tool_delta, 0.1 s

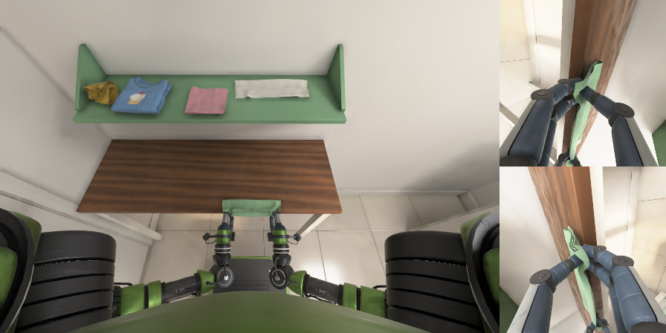R 108 803 246, -5 47 88, -8 88 -48, 0, tips 0 -6 145, 12 6 147, -12 5 148. L -92 804 248, 6 47 88, -7 -88 47, 0, tips 0 4 145, 12 -8 148, -12 -5 148. Base. Camera 1617, 0 85 52, 100 0 0

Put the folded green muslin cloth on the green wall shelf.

R499486492495500500500t500522487i500481490m500479489 L497514493505499500500t500478487i500522489m500522488
